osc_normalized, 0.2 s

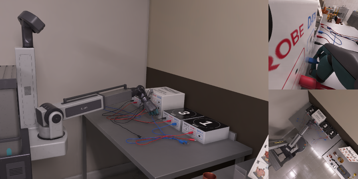R 825 89 30, 48 7 -87, -1 -100 -9, 0, tips 14 36 104, 19 60 104, 7 33 70, -8 29 64, -17 31 56. Base. Camera -95 -1541 683, 40 89 -24, 92 -40 3

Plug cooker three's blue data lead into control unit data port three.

[-0.029, -0.006, 0.003, 0.000, 0.000, 0.000, 1.00, 0.000, 0.000, 0.000, 0.000, 0.000, 0.000, 0.000, 0.000, 0.000, 0.000, 0.000, 0.000, 0.000, 0.000, 0.000, 0.000, 0.000, 0.000]
